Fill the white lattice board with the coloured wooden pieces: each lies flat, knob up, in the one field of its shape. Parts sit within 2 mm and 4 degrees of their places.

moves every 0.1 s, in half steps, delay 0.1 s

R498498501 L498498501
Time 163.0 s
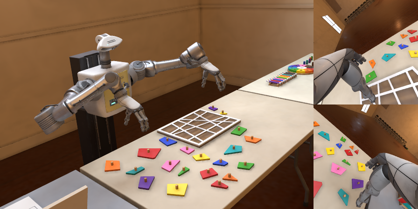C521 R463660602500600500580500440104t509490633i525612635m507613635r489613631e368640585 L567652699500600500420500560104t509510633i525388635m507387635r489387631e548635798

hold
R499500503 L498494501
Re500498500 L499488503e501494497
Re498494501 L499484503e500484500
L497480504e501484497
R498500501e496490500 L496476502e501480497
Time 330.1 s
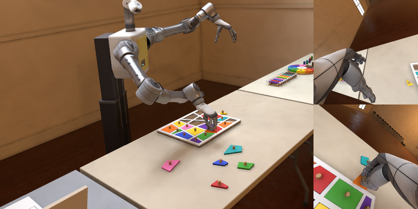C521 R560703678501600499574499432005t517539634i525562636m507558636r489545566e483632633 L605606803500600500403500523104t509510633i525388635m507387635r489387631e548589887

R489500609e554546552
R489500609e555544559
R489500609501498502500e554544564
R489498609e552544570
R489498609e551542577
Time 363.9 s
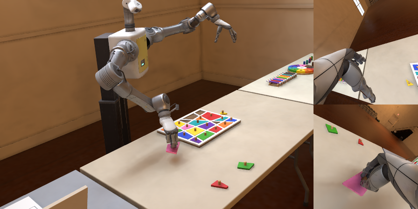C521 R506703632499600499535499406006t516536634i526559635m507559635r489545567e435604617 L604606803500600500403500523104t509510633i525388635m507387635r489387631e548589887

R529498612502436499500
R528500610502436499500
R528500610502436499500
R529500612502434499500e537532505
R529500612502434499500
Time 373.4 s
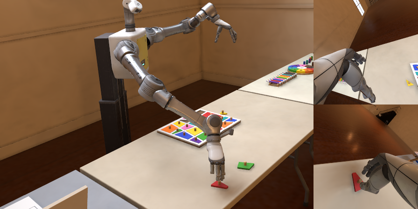C521 R554711563500600501494501400024t515530634i526571635m507571635r489543571e482625629 L605606803500600500403500523104t509510633i525388635m507387635r489387631e548589887

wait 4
R499496503
hold
R499496503
hold
hold
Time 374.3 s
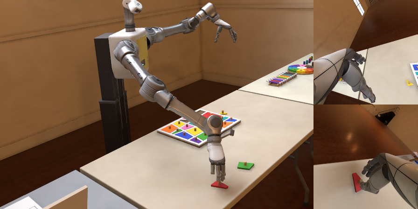C521 R555711563500600500494500400024t515530634i526571635m507571635r489543571e483625630 L604606803500600500403500523104t509510633i525388635m507387635r489387631e548589887

R497506504t500501500
R497518504t501504500i500496500m500496500
R497524504
R497526504t501504500i500496500m500496500
R496520502t500503500i500496500m500496500
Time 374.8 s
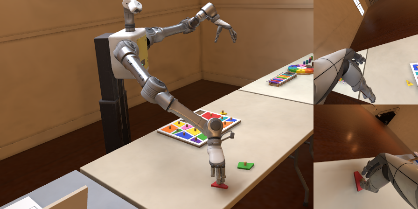C521 R555717563500600500494500400016t516534634i526567635m507567635r489543571e485629632 L605606803500600500403500523104t509510633i525388635m507387635r489387631e548589887

R497512504t500503500i500496500m500496500
R496502502t500503500i500496500m500496500
R497500504t500503500i500496500m500496500
Rt500503500i500496500m500496500
Rt500501500i500495500m500498500
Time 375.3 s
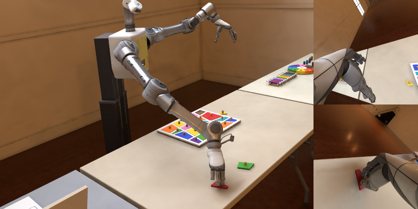C521 R554719563500600500494500400007t516538634i526561635m507561635r489543571e486631634 L604606803500600500403500523104t509510633i525388635m507387635r489387631e548589887

Ri499500500
Rt500503499i499500499m500499499r500500498
R499494503t500504499r500500497
R497480504
R496462509500496500500r500501498
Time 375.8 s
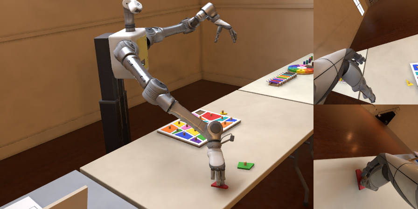C521 R555717564500600500494500400006t517539634i525561635m507561635r489543569e485630633 L605606803500600500403500523104t509510633i525388635m507387635r489387631e548589887

R494448526500486500500
R490442549500476500500e436440455
R486446574502462499500e425434455
R483456594502452499500e424440462
R483472605502446499500
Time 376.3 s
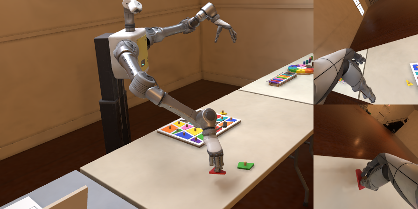C521 R552705578500600499521499402006t517539634i525561635m507561635r489544567e467615621 L604606803500600500403500523104t509510633i525388635m507387635r489387631e548589887

R483484610503444501500
R483494610503442501500
R483498610503442501500
R481498611503442501500e467478493
R481498611503442501500e475484496
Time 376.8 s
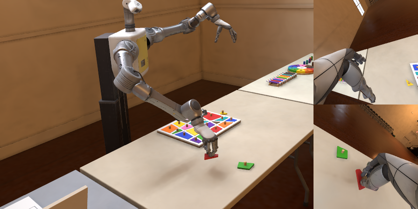C521 R548703607500600499567499426006t517539634i525561635m507561635r489544567e454607618 L604606803500600500403500523104t509510633i525388635m507387635r489387631e548589887

R483498610503442501500e480490497
R482500608503442501500t499502499r500500499e483494498
R483500610502442499500e490494499
R483500610502442499500
R483500610503442501500
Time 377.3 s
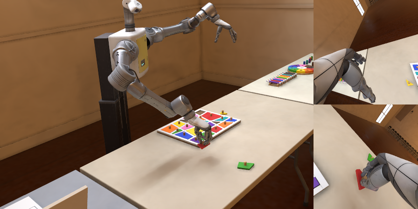C521 R544703636500600499595499470006t517539634i525561635m507561635r489544567e449605617 L604606803500600500403500523104t509510633i525388635m507387635r489387631e548589887

R482500608503442501500
R482500608503442501500
R483500610503442501500
R483498610502442499500
R483498610502442499500e546496504
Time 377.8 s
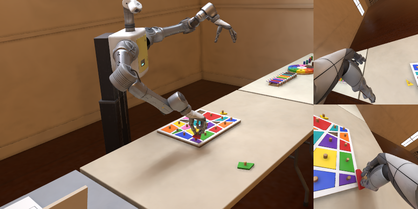C521 R540703664500600499597500522006t517539634i525561635m507561635r489544567e453606617 L605606803500600500403500523104t509510633i525388635m507387635r489387631e548589887

R483498610501442502500
R485500609501442502500t499502499i500499500
R485500609503442501500t499502499
R483498610503442501500t499502500
R483498610500442500500t499502500
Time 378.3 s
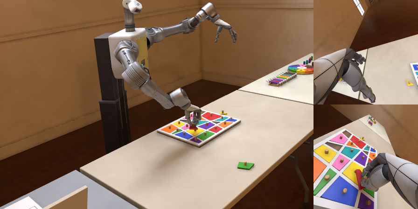C521 R536703690500600500576500565006t517538634i526561635m507561635r489544566e465605619 L605606803500600500403500523104t509510633i525388635m507387635r489387631e548589886

R483498610500442500500t499502500
R483500610501442502500t499503500
R484502607501444502500t499503499
R484506607500444500500t499503499m500498500
R483512605500444500500t499503499
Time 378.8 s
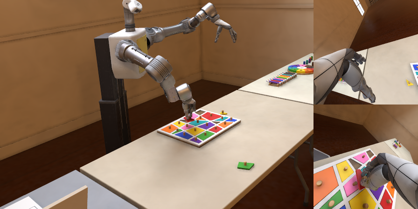C521 R532704722501600500528500596006t517539634i526561635m507561635r489544566e499601633 L605606803500600500403500523104t509510633i525388635m507387635r489387631e548589887

R486518590500452500500t499502499m500498499
R488522570500462500500t499503499
R491524546501476502500t499503499
R492524527501486502500t499503499
R495514512t499503499
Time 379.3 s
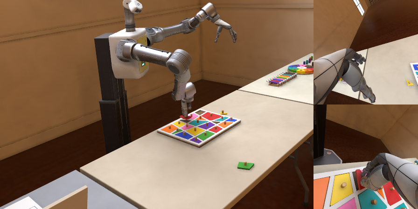C521 R529710739500600500498500600006t517539634i526561635m507561635r489544566e519601651 L605606804500600500403500523104t509510633i525388635m507387635r489387631e548589887

R497504504500498500500t499503500
Rt499503500
Rt499503499
Rt499503499
Rt499503499
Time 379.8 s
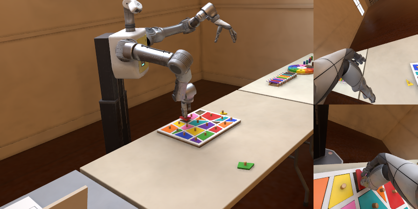C521 R529711740500600500497500600006t517539634i526561635m507561635r489544566e520601652 L605606804500600500403500523104t509510633i525388635m507387635r489387631e548589887

R498498496t499503499
R495500496t499503499
Rt499503499
Rt499503499
R499498498t499503499
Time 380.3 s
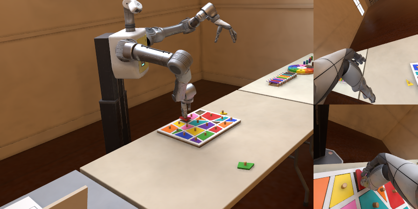C521 R529711739500600500497500600006t517539634i526561635m507561635r489544566e519601652 L605606804500600500403500523104t509510633i525388635m507387635r489387631e548589887

Rt499502499
R499500498498498496500t499502499
R499506498492494490500t499503499
R499508498491494487500t499503500
R497508499490496485500t499503500e502512504
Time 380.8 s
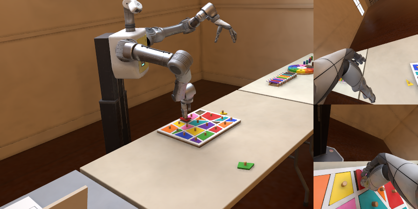C521 R530712739505600496494505600006t517539634i526561635m507561635r489544566e520602652 L605606804500600500403500523104t509510633i525388635m507387635r489387631e548589887

R496506500491498487500t499503499e502510504
R495506503t499503499
R493506504498500496500t499503499
R489506504t499503499
R489504504502500504500t499503499
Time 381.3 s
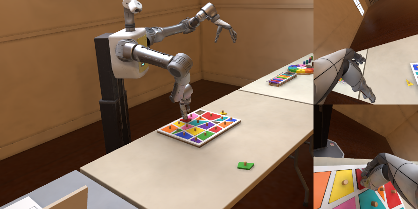C521 R529714739512599491493510599006t517539634i526561635m507561635r489544566e519606652 L605606804500600500403500523104t509510633i525388635m507387635r489387631e548589887

R496506500508500511500t499503499
R503508496513500516500t499503499
R506508494513500516500
R504506495508500511500
hold
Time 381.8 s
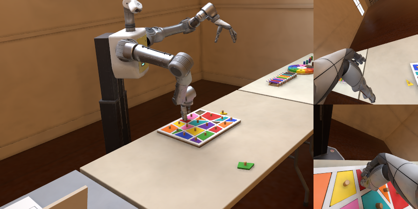C521 R529716739500600500493500600006t517538634i526561635m507561635r489544566e521604654 L605606804500600500403500523104t509510633i525388635m507387635r489387631e548589887

hold
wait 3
Lr500509501
Lr499540495
Li501500500r500565467
Lr500553446
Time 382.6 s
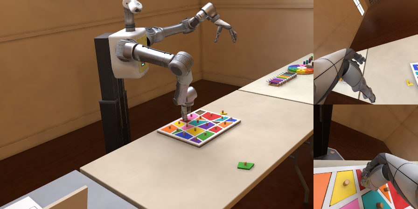C521 R529716739500600500493500600006t517538634i526561635m507561635r489544566e521604654 L605606804500600500403500523104t509510633i525388635m507387635r488418629e548589887

Lr502524453
hold
Lr501501493
Lr500500495
Rt500502500m500499500 Lt501495501i500504501m500503500
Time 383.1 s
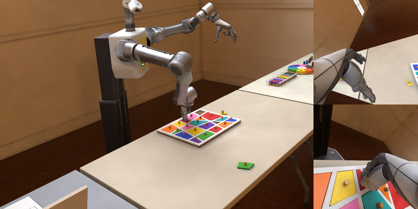C521 R529716739500600500493500600006t517539634i526561635m507561635r489544566e521604654 L605606804500600500403500523104t509510633i526388635m507387635r489457575e548589887

Rt500499500m500499500 Lt501491501i500508501m500507500
R497490499i500501500m500501500 L495508496500506500500t502489500i500510500m500510500
R497474499 L494524489500516500500t502490500i500510500m500511500
R498458488500504500500t500499500i500502500m500502500 L493544483500528500500t502491500i500509500m500510500
R497446470500512500500i500502500m500502500 L490564478500540500500t502491500i500510500m500510500
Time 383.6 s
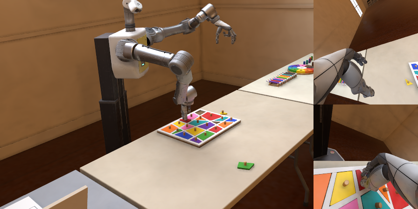C521 R529712739500600500493500600009t516537634i526562635m507562635r489544566e520600653 L604610802500600500405500531079t511496634i526401636m506400635r489457571e547592888

R494444444500522500500t499495500i500505500m500505500 L488580470499550498500t502490500i500510500m500510500
R491450418500530500500t499494500i500507500m500507500r500499502 L487594464499558498500t502489500i500510500m500511500
R492458402500536500500i500506500r500499504 L486602462500564500500t502490500i500510500m500511500
R492464397500540500500 L486606462498566501500t502491500i500510499m500511500
R491468396500540500500 L489606463498564501500t501491500i500510499m500511500
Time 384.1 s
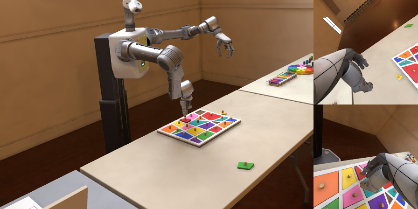C521 R528699720500600500519500598022t515531634i526569635m507570635r489543569e498591632 L602634794500600501433499574047t513481634i526418636m506417635r489457571e545606889

R492468395500540500500r500500501 L490604465499564498500t501491500i500506500m500510500
R493470396500540500500r500500501 L488604466499564498500t501493500i500504500m500505500
R492470397500540500500 L487604464498564501500t500497500i500504500m500503500
R492470397500540500500 L487604464500564500500t500501500i500501500
R492470397500540500500 L488604466500562500500t500494498i499504499m500505498r500499499
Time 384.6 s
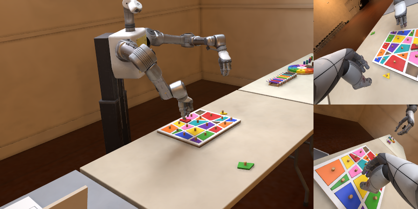C521 R526691691500600500554499584023t515531634i526570635m507570635r489543571e467583620 L599663784499600500486500599026t515471634i526427635m506428635r489457571e549620879

R491470396498542501500 L489604467500562500500t500499500i500501500m500501500r500499500
R493470396498542501500 L489604467499562498500t500498500m500501500
R493468396498540501500 L489604467499560498500t500492498i500504499m500504499r500500498
R492468399500540500500 L489604467499558498500t500501500i500500501m500499500r500501500
R493470408500536500500 L491596471501552497500i500500501
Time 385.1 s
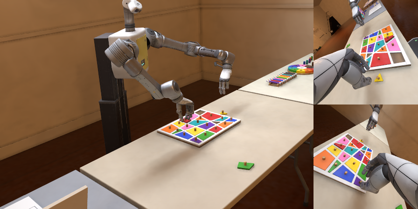C521 R524683663500600500581500558023t515531634i526570635m507570635r489543571e443574619 L596692774499600500542501591016t516464633i525431635m506433634r489456570e554633859

R492476420498532501500 L492582477501544497500t499505502
R495480437497526499500 L494564485501532497500
R496484455497518499500 L495546491500520500500
R497488474498510501500 L496528497500512500500
R498494492 L498510501
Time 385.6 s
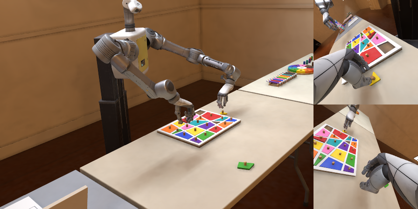C521 R523678645500600500593500537023t515531634i526570635m507570635r489543571e434571620 L595710769499600500568501573024t515470635i525430636m506430635r489457571e556640844

hold
L499498503
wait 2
R499498503
R500498504 L497496504
R501498506
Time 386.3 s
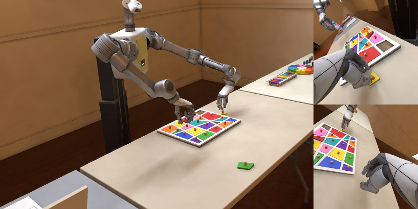C521 R523678644500600500593500536023t515531634i526570635m507570635r489543571e434571620 L595711769500600500569500573024t515470635i525430636m506430635r489457571e556640844

hold
R497498504
hold
L499500503t501496500i500503500m500501501
L500510504t501493500i500506500m500504501
L500520504i500507500m500505500
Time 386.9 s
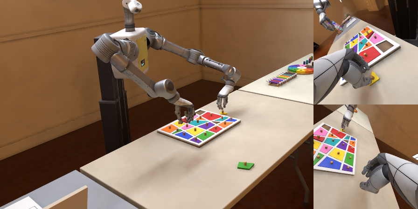C521 R523678645500600500593500536023t515531634i526570635m507570635r489543571e435571620 L595711769500600500569500573020t516467635i526431636m506430636r489457571e555640844

L499526503t501494500i500507500m500506500e499506487
L499528503t501495500i500507500m500506500e500506484
L499522503t501495500i500507500m500506500
L496514502t500500499i500502499m500503499
L496508502t500495498i499503498r500499499
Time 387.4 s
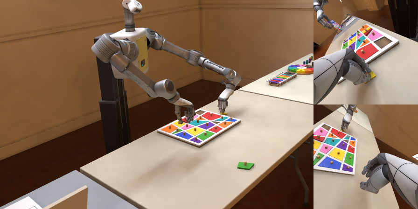C521 R523678645500600500593500536023t515531634i526570635m507570635r489543571e434571620 L595718770499600500569500573005t517461635i526441637m506438636r489457571e555642842

Li499501499r500499498
Lr500499497
Lr500500497
hold
hold
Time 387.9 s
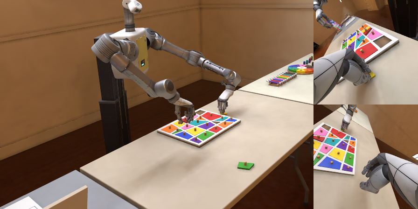C521 R523678645500600500593500536023t515531634i526570635m507570635r489543571e435571620 L595719770500600500569500573004t517461634i525441636m506438635r489456567e555642842

L498482501500498500500
L497464499500492500500
L494454489500476500500
L488456479500460500500
L486462474499448498500
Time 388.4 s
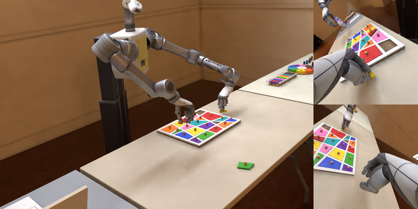C521 R523678645500600500593500536023t515531634i526570635m507570635r489543571e434571620 L594711767500600501556500583005t517460634i525441636m506438636r489456567e554640848

L485468469499440498500
L484476467498436501500
L484482467498436501500
L483486468499438498500
L482488467499438498500
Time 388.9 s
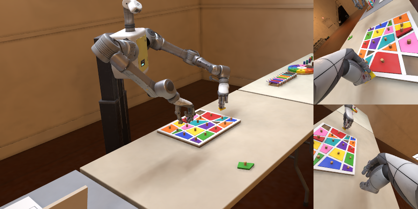C521 R523678645500600500593500536023t515531634i526570635m507570635r489543571e435571620 L590705758500600501502499600005t517460634i525441636m506438636r489456567e549645858

L483490466497436499500
L484492467497436499500
L484496467499436498500
L484498467501436497500t500496499
L483500466501438497500
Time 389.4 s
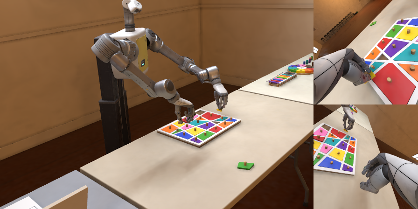C521 R523678645500600500593500536023t515531634i526570635m507570635r489543571e435571620 L586703749499600500446500584005t517460634i525441636m506438636r489456567e539660851

L483500466502436499500
L484502467502436499500
L484504467502436499500
L484506467502436499500
L484506467502436499500
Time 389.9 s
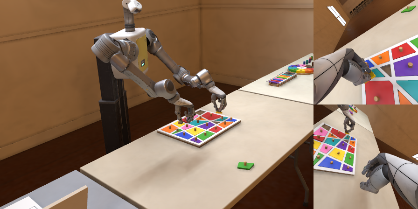C521 R523678645500600500593500536023t515531634i526570635m507570635r489543571e435571620 L583703740499600499408499540005t517460634i525441636m506438636r489456567e528673831

L483506466502438499500
L483508466504436498500e471508402
L482510467504436498500e473500401
L483512468502438499500e476492402
L485516472503446501500t499496499e492482420
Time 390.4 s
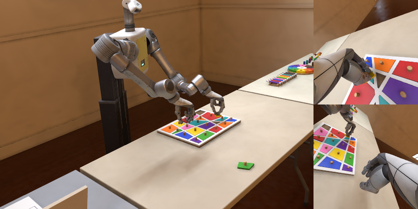C521 R523678644500600500593500536023t515531634i526570635m507570635r489543571e435571620 L579706730500600499402500482005t517460634i525441636m506438636r489456567e520676806

L487516477503456501500t499496499e508474441
L491518484502468499500t499496499e512478459
L492518490502478499500t499496499e507486471
L495510496500488500500t499496499
Lt499496499
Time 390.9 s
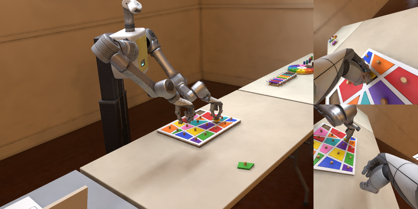C521 R523678644499600500593500536023t515531634i526570635m507570635r489543571e435571620 L577711726500600500410500456005t517460635i525441636m506438636r489456567e521672797

L499498503t499496499
Lt499496499
Lt499496499
Lt499496499
L499500503500500504500t499496499e508492498
L498502505500500512500t499496499e520486503
L501504506498498517500t499496499e528482505
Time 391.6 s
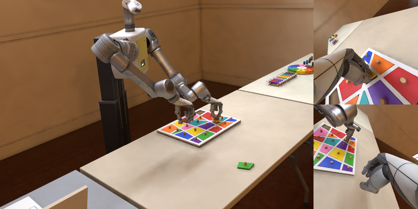C521 R523677644500600500593500536023t515531634i526570635m507570635r489543571e435571620 L577711726498600500410498456005t517460635i525441636m506438636r489456567e523671797

L503504505496498518500t499496499e531480503
L505504504497500515500t499496499
L504506503499500510500t499496499e513488499
L504504503498500505500t499496499
L506504503t499496499
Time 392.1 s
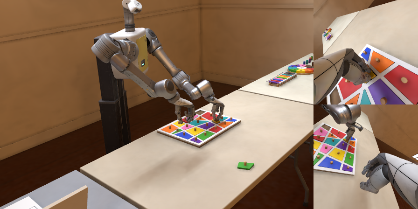C521 R523678645500600500593500536023t515531634i526570635m507570635r489543571e435571620 L578713726485599498412486455005t517460635i525441636m506438636r489456567e528667798

L505504504500500496500t499496499
L496506502501500486500t499496499
L489508501503500480500t499496499
L489508501504500477500t499495498
L491506500502500483500t499496498
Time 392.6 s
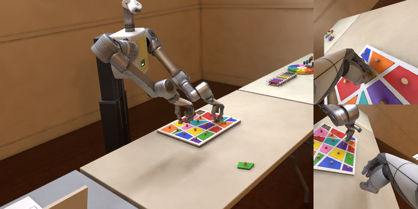C521 R523678644500600500593500536023t515531634i526570635m507570635r489543571e435571620 L578715727495600499411495455005t517461635i525441636m506438636r489456567e526669799

Lt499496499
Lt499496499
Lt499496499
Lt499496499
Lt499498500i500501500m500501500
Lt500501500i500501500m500501500
Li500499500m500499500
hold
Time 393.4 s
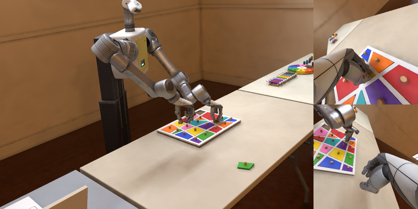C521 R523678645500600500593500536023t515531634i526570635m507570635r489543571e435571620 L577716726500600500410500455007t516462635i526441636m506437636r489456567e526670799

Lt500501500i500498500m500498500
Li500498500m500498500
Lt499505500i500494500m500495500
Lt499507500i500490500m500492500r500500502
Lm500494500r500500503
Lm500498500r500500503
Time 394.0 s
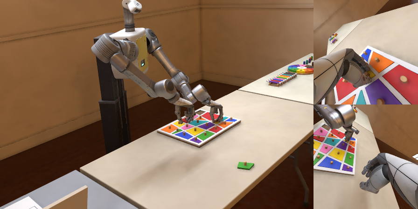C521 R523678645500600500593500536023t515531634i526570635m507570635r489543571e435571620 L577716726500600500410500455022t515469635i526431636m506429636r489456569e525670799

Lr500500502
hold
Lr500500501
hold
L499490503
L499474503
L489458506500506500500
L471448509500514500500
